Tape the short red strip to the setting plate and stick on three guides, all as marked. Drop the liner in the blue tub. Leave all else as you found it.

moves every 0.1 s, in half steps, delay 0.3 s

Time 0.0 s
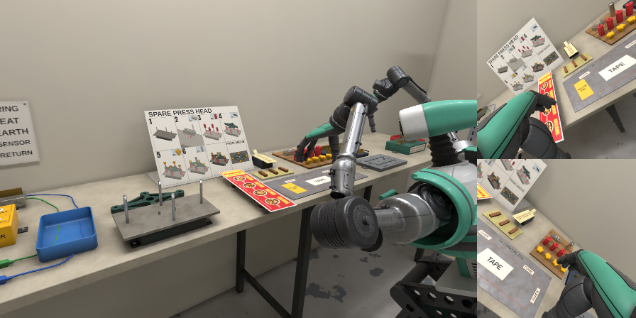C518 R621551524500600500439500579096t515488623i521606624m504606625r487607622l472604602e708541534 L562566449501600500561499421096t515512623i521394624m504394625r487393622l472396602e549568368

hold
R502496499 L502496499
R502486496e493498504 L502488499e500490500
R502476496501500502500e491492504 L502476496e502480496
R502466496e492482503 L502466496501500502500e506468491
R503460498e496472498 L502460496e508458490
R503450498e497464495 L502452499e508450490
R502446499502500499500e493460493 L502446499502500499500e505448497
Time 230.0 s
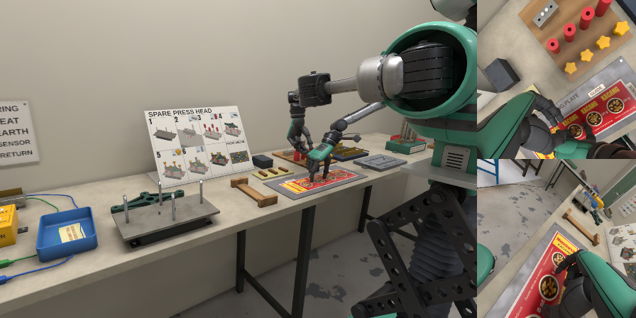C518 R581600509500600499417499445039t515509624i515583625m506543574r490541566l478539560e675514534 L574578529542565436535424446013t515467624i524439626m506439625r490460566l478461559e556513463

R502504501
R502496501i499502500
R502488501
R514484509
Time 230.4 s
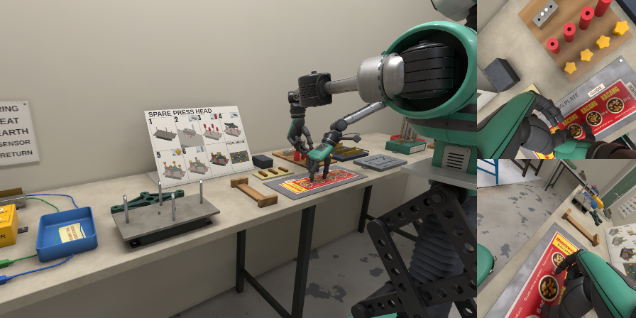C518 R581600509499600500417499445039t515509624i515583625m506543574r490541566l478539560e674514534 L575577529541565436535424446013t515467624i524439626m506439625r490460566l478461559e556513463

R540488524i501500500
R546498529
R530508517
R509514505i500499500
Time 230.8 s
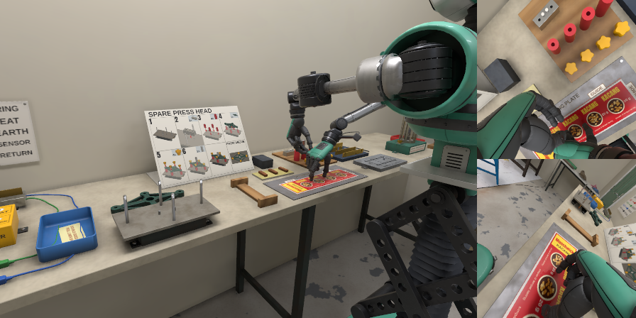C518 R582598509500600500417500445040t515509624i514585625m506543574r490541566l478539560e676513535 L574578529542565436535424446013t515467624i524439626m506439625r490460566l478461559e556513463

R500520500e493506499
R497518500
hold
Ri499502500
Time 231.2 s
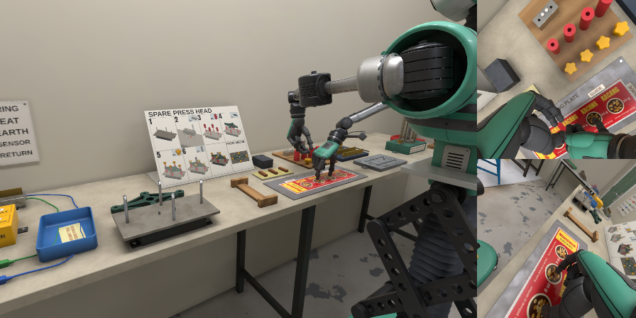C518 R589599513500600500417499445040t515509624i515585625m506543574r490541566l478539560e682513535 L575577529541565436535424446013t515467624i524439626m506439625r490460566l478461559e556513463

hold
Rt500503500
Ri499502500
hold
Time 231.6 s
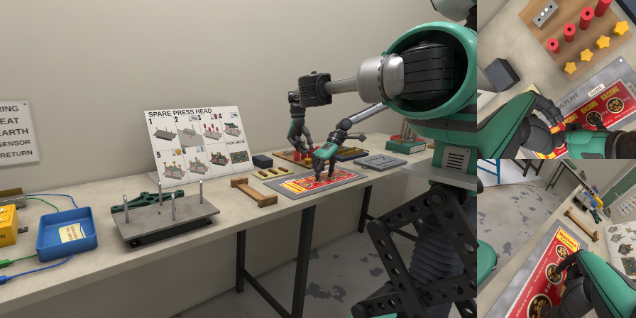C518 R588600513499600500417499445040t515508624i516583625m506543574r490541566l478539560e681513535 L575577529541565436535424446013t515467624i524439626m506439625r490460566l478461559e556513463

Ri499503501
R502508501t500504501
R502502501
R500496500t499503500i498503500
R497492497
R486490491t499500500
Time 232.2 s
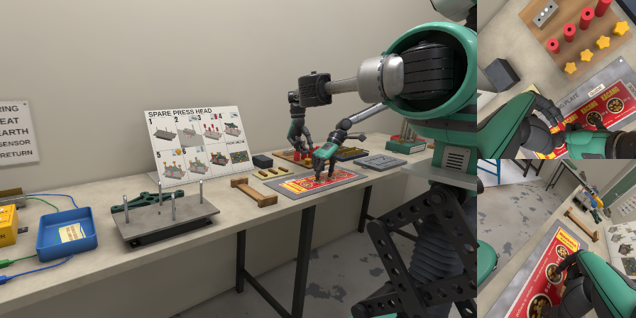C518 R588600513499600499417499445039t515509624i515583626m506543574r490541566l478539560e682513535 L575577529541565436535424446013t515467624i524439626m506439625r490460566l478461559e556513463

R477494483t500498500i501499500
R480502486i501498500
R491506495t501498500
R500506500
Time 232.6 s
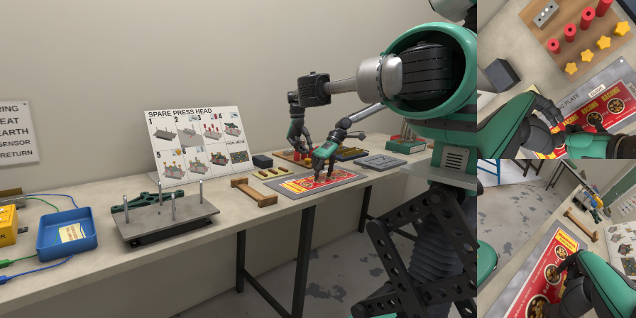C518 R587599513500600500417500445038t514512624i514586626m506543574r490541566l478539560e681513535 L574578529542565436535424446013t515467624i524439626m506439625r490460566l478461559e556513463

hold
R503502500
R500502500
hold
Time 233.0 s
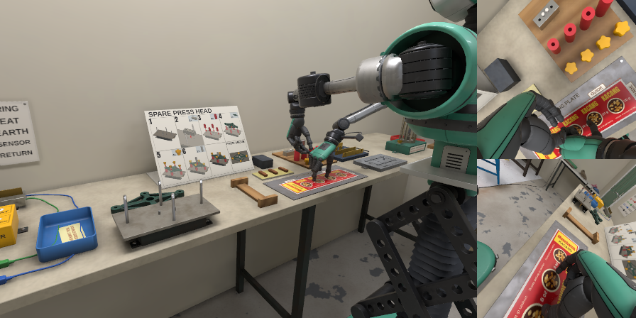C518 R585599511500600500417500445039t515509625i515584626m506543574r490541566l478539560e678513535 L574578529542565436535424446013t515467624i524439626m506439625r490460566l478461559e556513463

hold
hold
hold
Ri501501499
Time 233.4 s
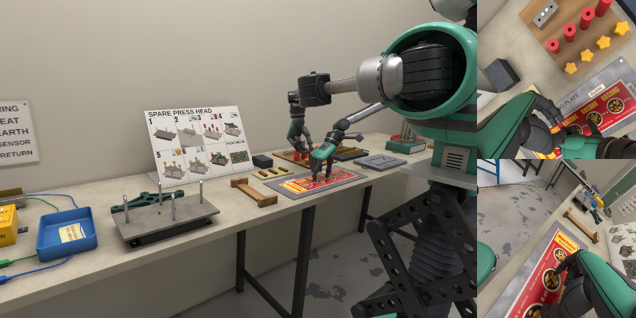C518 R585600511500600500417500445039t515509625i515584626m506543574r490541566l478539560e678514535 L574578529542565436535424446013t515467624i524439626m506439625r490460566l478461559e556513463

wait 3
R501498498
R501496498
R500492500
R503490497
R512492479
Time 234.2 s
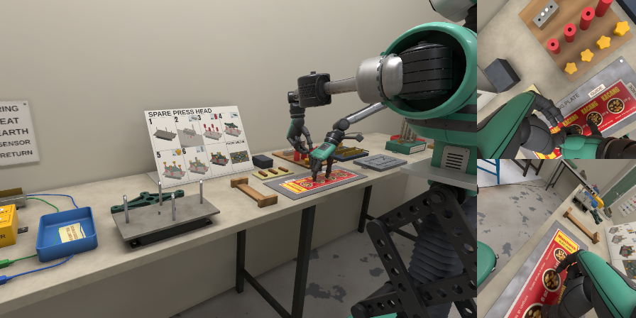C518 R585599511500600500417500445040t515509625i516585625m506543574r490541566l478539560e678513535 L574578529542565436535424446013t515467624i524439626m506439625r490460566l478461559e556513463

R525496461e512478505
R529500454e510478503
R525502461e506484502
R515506476
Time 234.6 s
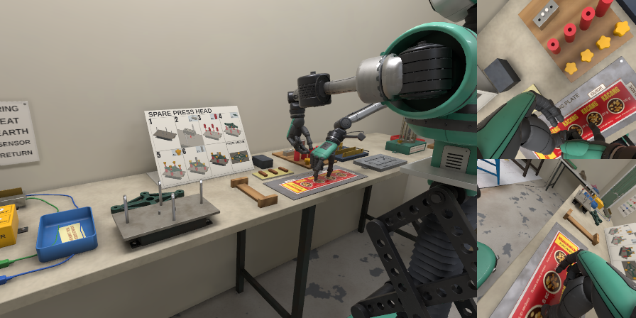C518 R587598508500600500416500445040t515509625i516585625m506543574r490541566l478539560e680511535 L574578529542565436535424446013t515467624i524439626m506439625r490460566l478461559e556513463

R506506492
R500504500
hold
hold
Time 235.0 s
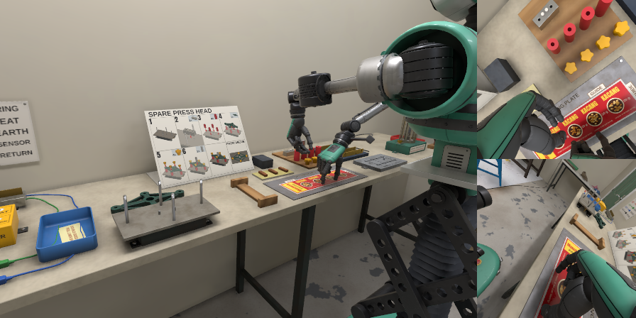C518 R591599502500600500416500445040t515509625i516585625m506543574r490541566l478539560e681509536 L574578529542565436535424446013t515467624i524439626m506439625r490460566l478461559e556513463

R500500500
hold
R500502500
hold
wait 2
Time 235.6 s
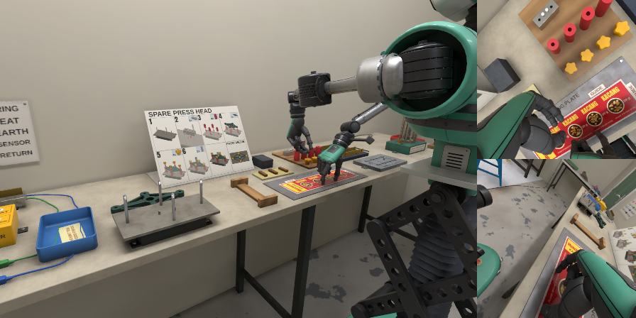C518 R591600502500600500417500445040t515509625i516585625m506543574r490541566l478539560e680510536 L574578529542565436535424446013t515467624i524439626m506439625r490460566l478461559e556513463

R500500500
R500502500
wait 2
Lt499502500i500498500m500501500
Lt499511502i499487502m499507494
Ri499499501 Lt499526502i497471502m499518476
Lt501535500i494463499m499516461
Lt501535497i495469497m501508460
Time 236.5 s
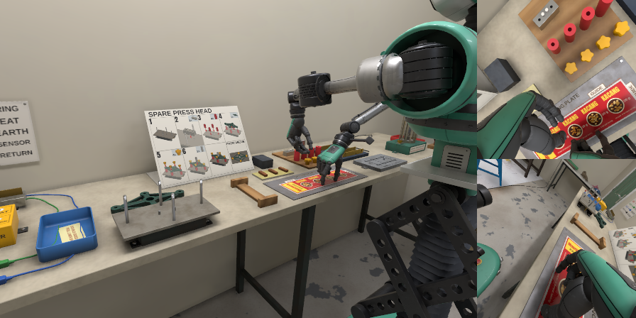C518 R591600502500600500416500445040t515509625i516585625m506543574r490541566l478539560e680510536 L574578529542565436535424446016t515469625i523436626m506441624r490460566l478461559e556513463

Li494482496m501501475
Lm501501489
Lm500500494
hold
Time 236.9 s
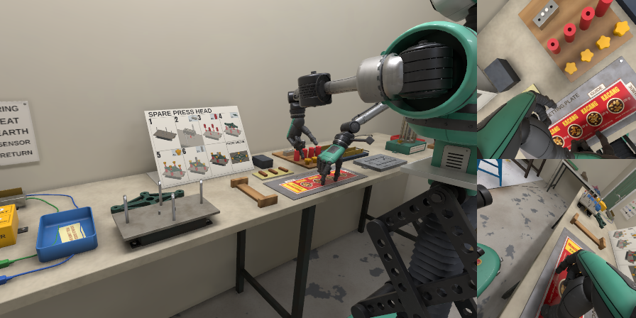C518 R591600502500600500417500445040t515509625i515584626m506543574r490541566l478539560e680510536 L574577529542565436535424446063t515505625i518398625m506456583r490460566l478461559e556513463

R500500500 L488490498508502506500t500491501i500505501m500499498
R500498500 L467472493524504515500t500489501i500511501
R500496500i500500499 L437462488537504524500t500487501i500512501
R500494500 L406468481545504527500t500488500i500513500
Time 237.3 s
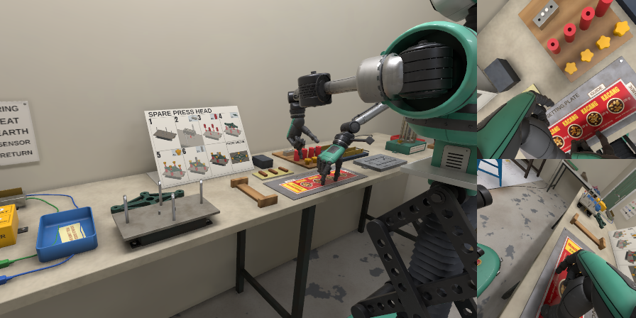C518 R591600502500600499417499445040t515509625i515584626m506543574r490541566l478539560e681510536 L574577529540566437536425445069t515510624i515396624m506456574r490460566l478461559e555513463

R498472499 L386486477546504526500t500498500i500503500e411478404
R498436499 L377502475545506525500t500492500i500509501m500500499r500500499l501500499
R507414485e523450507 L380522477545506525500t500496500i500504500m500501500r500500501l501500500
R524418463i500500501e527444505 L389542479543506526500t500494500i500506500m500500499r499500500
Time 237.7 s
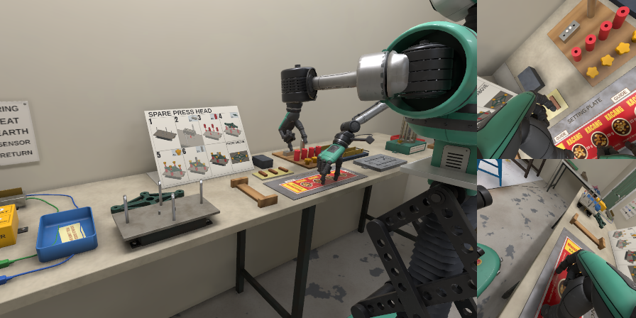C518 R591599503500600500417500445040t515509625i515584625m506543574r490541566l478539560e681510536 L560572527527585455545447428048t515496625i515410625m506456574r490460566l478461559e541509452

R537456444e521460502 L407564479542504525500t500489500i501511500m500500497r500500498l500500498
R540510437e507490501 L432578484542504522500t499500500i500501500m500499500r500500501l500500501
R533538449e502510501 L461572488531504516500t500501500i500498500m500500501r500500501l500500501
R519528471e496514499 L484540497516502509500
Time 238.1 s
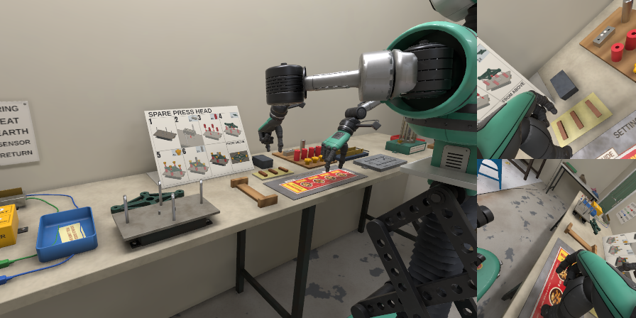C518 R594584498500600500417500445040t515509625i515584625m506543574r490541566l478539560e685501537 L536578524510598482548480415040t516491625i515416625m506457574r490460566l479461559e528509432

Re500502500 Lt500502500
hold
hold
L499524492500500500500
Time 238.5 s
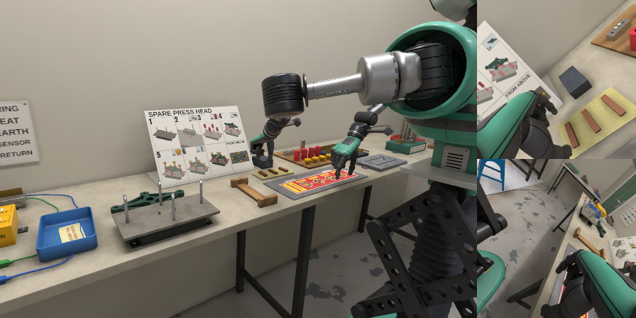C518 R599588490500600500416500445040t515509625i515584626m506543574r490541566l478539560e686501537 L528589523500600500547500412040t515491625i515416625m506456574r490460566l479461560e525514422

L500546487500502500500
L500552487
L501540496
L500530500
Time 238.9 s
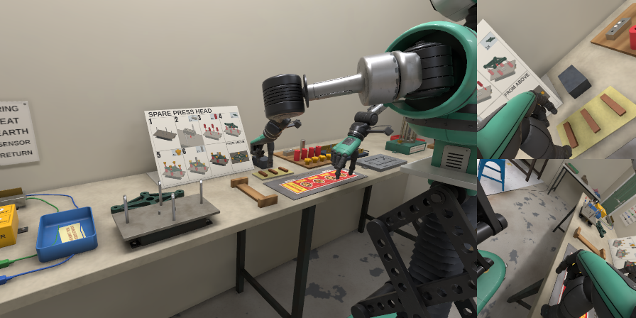C518 R599588490500600500416500445040t515509625i515584626m506543574r490541566l478539560e685501537 L528594521500600500547500412040t515491625i515416625m506456574r490460566l479461560e526516421

L502522501
L502512501
hold
hold
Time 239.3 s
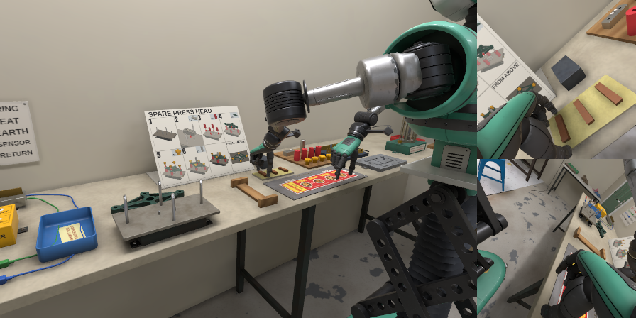C518 R599588490500600500417500445040t515509625i515584626m506543574r490541566l478539560e685501537 L528601521500600500546500411040t515491625i515416625m506456574r490460566l479461560e527519422

L500502497
L500504500
L500504500i499500500
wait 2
L498502499t500496500i500505500
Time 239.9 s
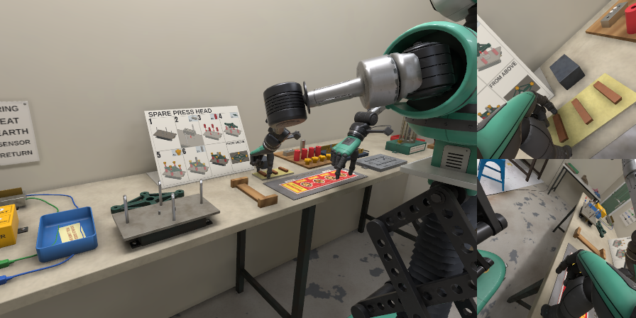C518 R599588490500600500417500445040t515509625i515584626m506543574r490541566l478539560e685501537 L528601521500600500546500411040t515491625i515416625m506456574r490460566l479461560e527520422

L498500499
hold
Lt500496500i501500500
hold
hold
L500500500t500496500
L500500500
Li499500500
Lt500496500
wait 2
Lt500497500
Lt500497500
hold
